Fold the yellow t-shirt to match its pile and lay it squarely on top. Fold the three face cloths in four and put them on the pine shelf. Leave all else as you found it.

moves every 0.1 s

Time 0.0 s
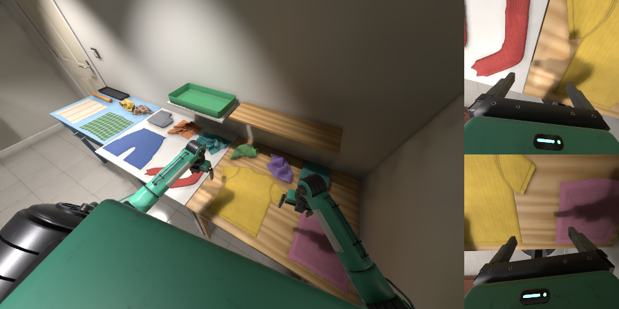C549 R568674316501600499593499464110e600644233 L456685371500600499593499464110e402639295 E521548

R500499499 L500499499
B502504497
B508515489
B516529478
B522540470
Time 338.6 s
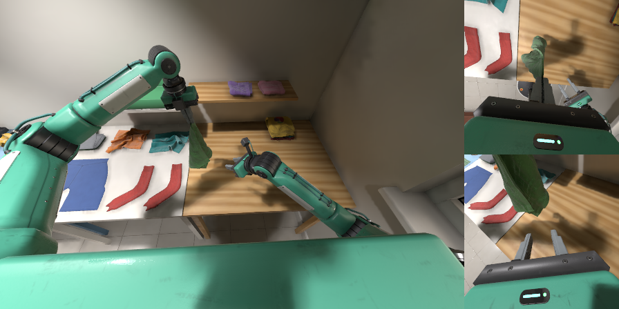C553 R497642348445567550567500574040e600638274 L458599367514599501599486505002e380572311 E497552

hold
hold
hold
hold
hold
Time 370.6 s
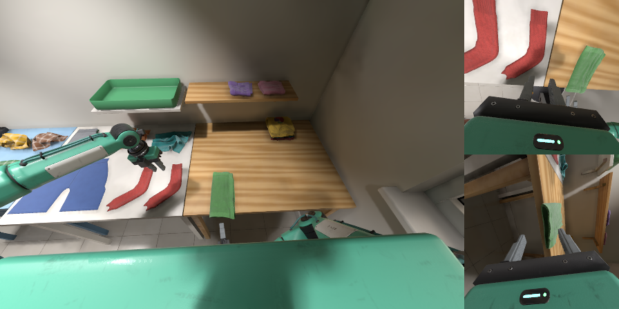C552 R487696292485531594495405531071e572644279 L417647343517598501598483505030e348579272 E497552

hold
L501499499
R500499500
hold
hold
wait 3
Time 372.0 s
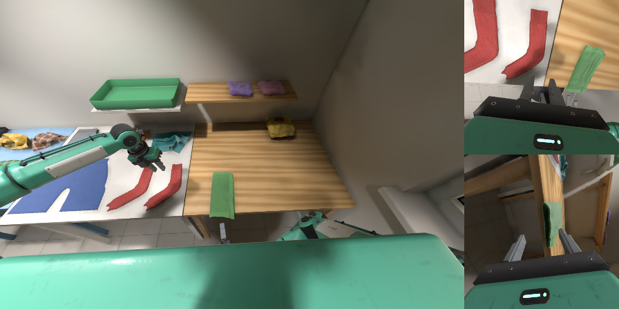C552 R488696292485531594495405531071e573645279 L417647342517598501598483505030e348579272 E497552

R501499509500501500500e505501497
R501500515e508502494
R502501517500502500500 L502498499
R502500517
R501500516500502501500
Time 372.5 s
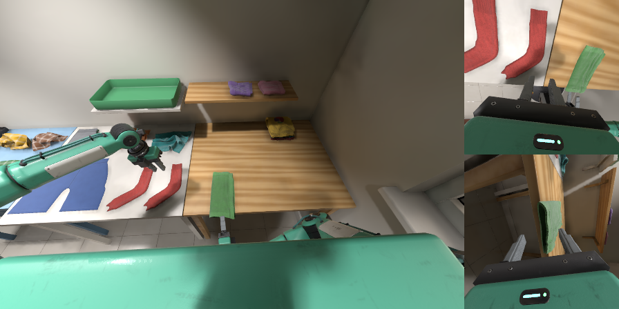C552 R488696301488531594496405531071e575644278 L417647342517598501598483505030e348579272 E497552

R501499515500502501500
R500499513500502500500
R500499512 L501499499
R500499511
R501499510
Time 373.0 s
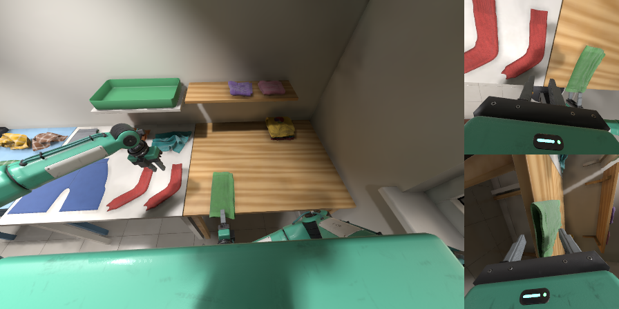C552 R488696308490531595497405531071e575643280 L417647343517598501598483505030e348579272 E497552

R501500508500500500497
R500500506500500500497
R500499504
hold
hold
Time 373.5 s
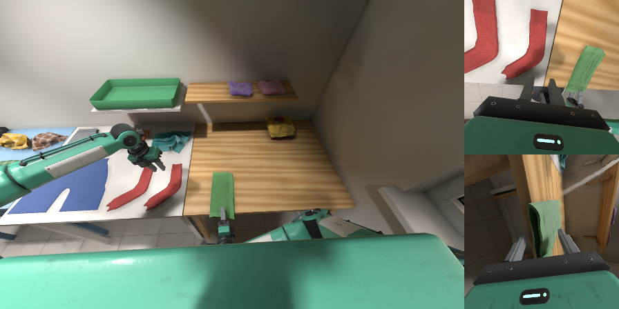C552 R488696311490531595497405531068e575643282 L417647342517598501598483505030e348579271 E497552

R501499499501500500494
hold
R501499499500500500493
R501498499
R501498499500500501493
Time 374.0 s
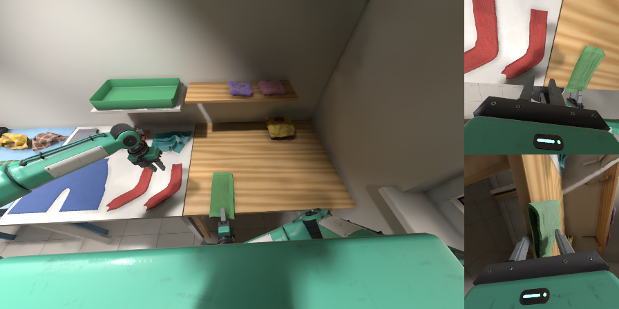C552 R488696311490531595497405531055e575643282 L417647342517598501598483505030e348579271 E497552

R501497499
R501497499500500500493
R501497499
R501496498500500500493
R501496498e499498504
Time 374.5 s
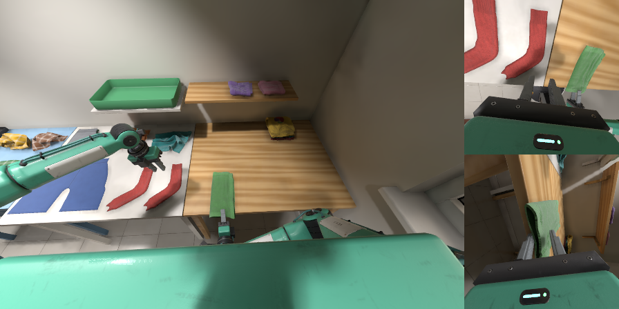C552 R488694310490531595497405531034e576643282 L417647342517598501598483505030e348579271 E497552

R501496498500500500495
R500496498
R501496497500500500497
R501496497
R501498498500500500491
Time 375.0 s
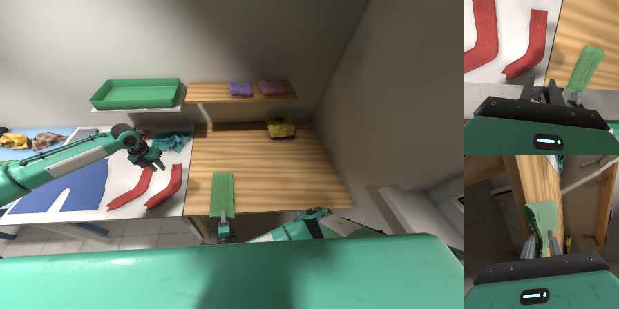C552 R488693310490531595497405531017e576642283 L417647342517598501598483505030e348579272 E497552

R501500499
R501502500501500500492
R501504500
R500504499500500500497
hold
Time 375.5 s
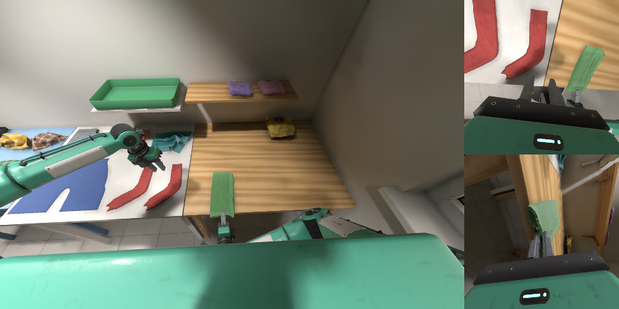C552 R488694310490531595497405531005e575643282 L417647342517598501598483505030e348579271 E497552

R501500499500500500497
hold
hold
R501499500
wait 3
R501493500497500500500
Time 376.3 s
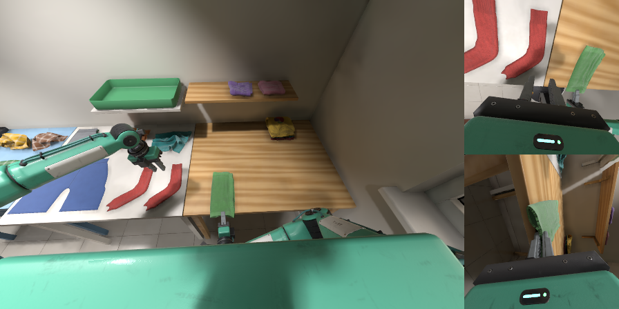C552 R488694310490531595497405531005e575642282 L417647342517598501598483505030e348579271 E497552

R501487501493501500500
R501480503489501499500
R501477505486502499500e509491513
R501476508484502499500
R501476509484502499500
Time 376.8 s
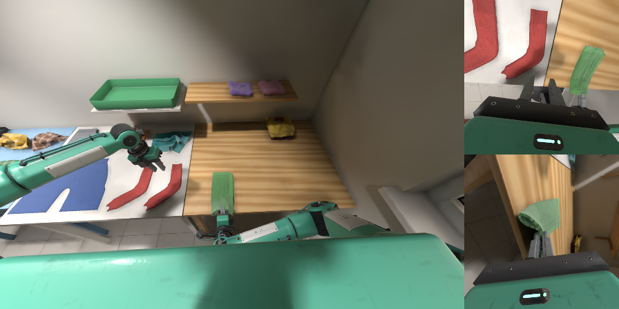C552 R488683313493553585497415553005e579639287 L417647342517598501598483505030e348579271 E497552

R501479509484502499500
R500481510484502498500
R500483512484501499500
R500484514484500499500
R501484516484500499500
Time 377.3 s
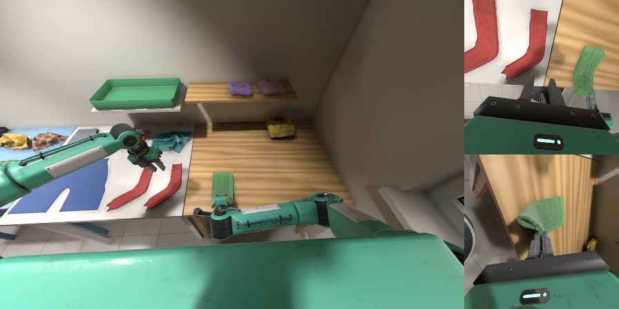C552 R487674320496575565496434575005e581635293 L417647342517598501598483505030e348579271 E497552

R501485518484500499500e499487517
R500486519484500499500
R500487521484500499500
R500490521484500499500
R500492522484500499500
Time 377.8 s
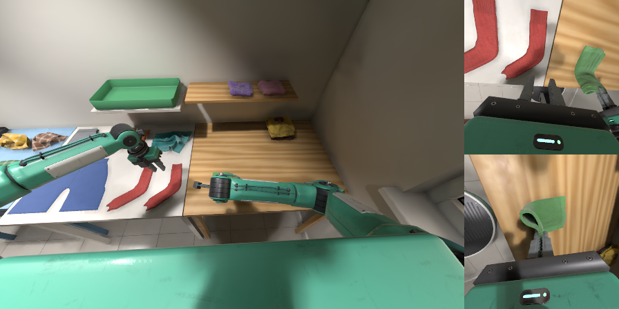C552 R487668331498591540495459591004e580628301 L417647342517598501598483505030e348579271 E497552

R500496521484500499500
R500499522484500500500
R500504522484500500500
R500507523484500499500
R500510523484500499500
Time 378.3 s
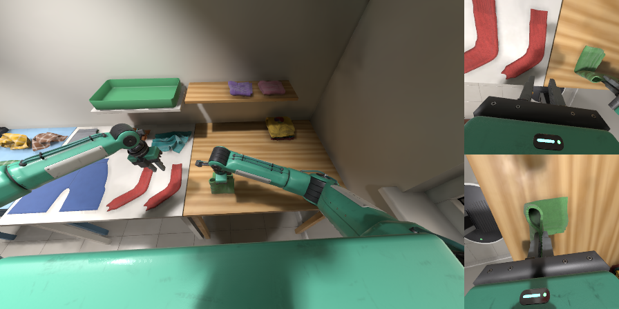C553 R487670344500599511495489599004e575624307 L417647342517598501598483505030e348579271 E497552

R500512522485500499500
R500514521485500499500
R501514520485500499500
R501515517487500500500
R500517516489500500500
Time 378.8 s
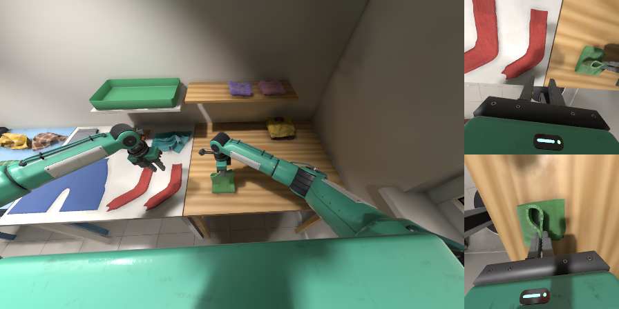C553 R487678355500599484495516599004e564620311 L417647342517598501598483505030e348579271 E497552

R501519515491500499500
R501519514491500499500
R501520511491500500500
R500519509492500500500
R500516507494500500500
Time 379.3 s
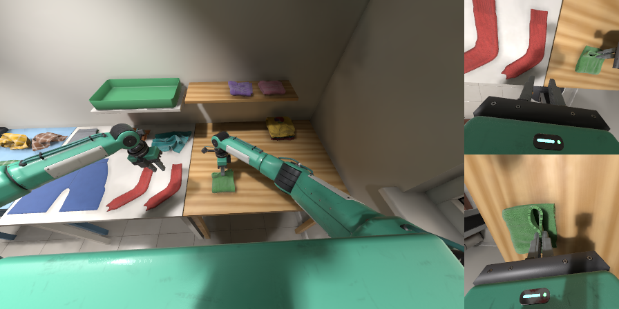C553 R486689362501595468495532595004e550617313 L417647342517598501598483505030e348579271 E497552

R501511504496500500500
R502505501
hold
hold
R501499498500500500510
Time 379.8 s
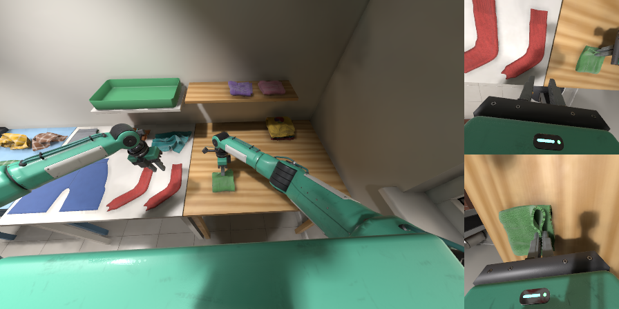C553 R486691363501594466495534594004e546615314 L417647342517598501598483505030e348579271 E497552

R501498498
R501496498
R501495498500500500508
R501496498
R501497499
